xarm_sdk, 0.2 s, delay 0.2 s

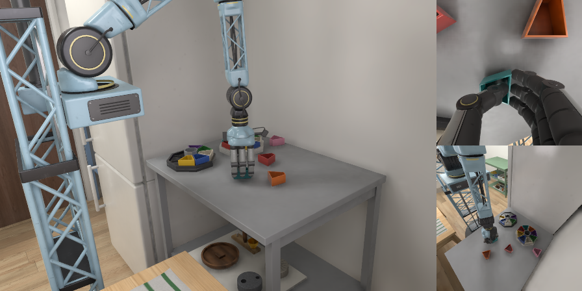R 534 -62 36, -3 -4 -100, -47 -88 5, 0, tips 0 -13 176, 30 12 178, 0 11 178, -30 10 179. Camera -128 -1081 579, 46 82 -34, 86 -50 -6
arm.set_servo_cartesian([533.6, -61.5, 36.3, 177.2, 0.3, -28.3])
arm.set_gripper_position(2)
arm.move_thumb(0.0, -12.6, 176.4)
arm.move_index(30.3, 11.6, 178.3)
arm.move_middle(0.0, 11.1, 178.2)
arm.move_ring(-30.3, 10.1, 178.6)

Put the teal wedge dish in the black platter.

arm.set_servo_cartesian([532.4, -58.0, 81.9, 177.2, 0.2, -25.8])
arm.set_gripper_position(0)
arm.move_thumb(0.0, 1.2, 169.3)
arm.move_index(30.3, 5.3, 175.2)
arm.move_middle(0.0, 5.0, 175.4)
arm.move_ring(-30.3, 2.7, 175.5)
